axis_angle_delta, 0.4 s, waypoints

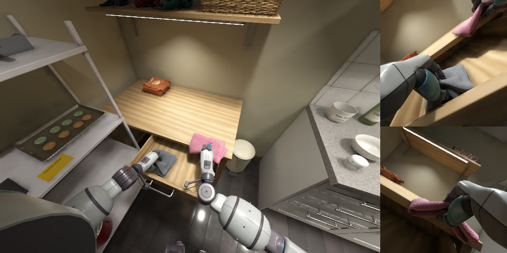R 567 8 844, 82 3 -57, 57 2 82, 8, tips 23 47 151, 29 75 155, 6 75 154. L 469 296 751, 31 -4 -95, -93 17 -31, 26, tips 21 -35 153, 30 -81 154, 6 -81 154. Base. Head 12 48. Camera 151 16 1507, 65 14 -74, 21 -98 0

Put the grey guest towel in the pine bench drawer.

right position: 0.0 0.0 0.0; rotation: 0.03 -0.94 -0.33 0.1; gripper: 0.0; thumb: 0.2 2.1 -0.8; index: 0.0 -1.9 -0.7; middle: 0.1 -1.0 -0.4
left position: -0.6 0.1 1.4; gripper: 3.5; thumb: 0.0 0.5 0.0; index: 0.0 -0.3 0.0; middle: 0.0 -0.3 0.0
base: 0.0 0.0 0.0
